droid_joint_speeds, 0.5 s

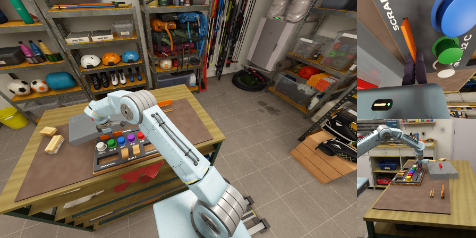R joints -25 56 17 67 -36 69 -64, 599 362 58, 0 0 -100, -100 0 0, 3. Torso joints 582. Base. Camera 16 157 672, 66 -24 -71, -35 -94 0

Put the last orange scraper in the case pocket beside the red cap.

[0.00, 0.00, 0.00, 0.00, 0.00, 0.00, 0.00, 0.79, 0.000, 0.000, 0.000, 0.000]
